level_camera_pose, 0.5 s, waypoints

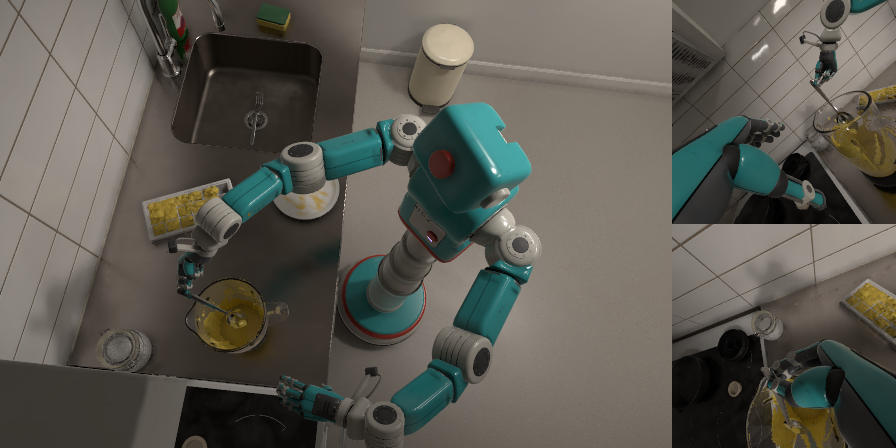R -237 841 176, -12 40 -91, -61 69 38, 0, tips 9 26 82, 17 32 82, 4 34 83, -6 28 37, -14 27 34. L -14 820 12, -40 86 33, 88 46 -12, 63, tips 10 8 81, 14 -69 82, 3 -70 83, -8 -70 80, -19 -69 68. Camera 1153, 5 94 35, 100 -5 0
R441710294488540409439569538000t500500500i500500500m500500500r500500500l500500500 L497705253460586533588546488063t500500500i500500500m500500500r500500500l500500500

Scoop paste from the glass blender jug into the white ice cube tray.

R437702305474528407467587535000t506526484i495490495m498484489
